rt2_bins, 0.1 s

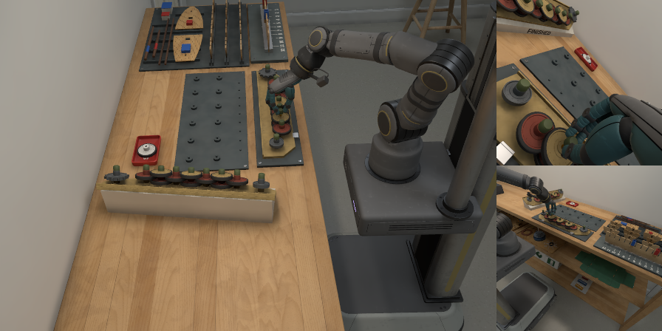R 364 -79 890, 0 0 -100, 100 2 0, 8, tips 13 28 105, 20 48 106, 5 49 106. Base. Camera 427 983 1673, 2 -73 -68, -100 0 -4

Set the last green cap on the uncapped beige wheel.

0 128 128 127 128 128 128 255 128 128 128 128 128 128 128 128 128 128 128 128
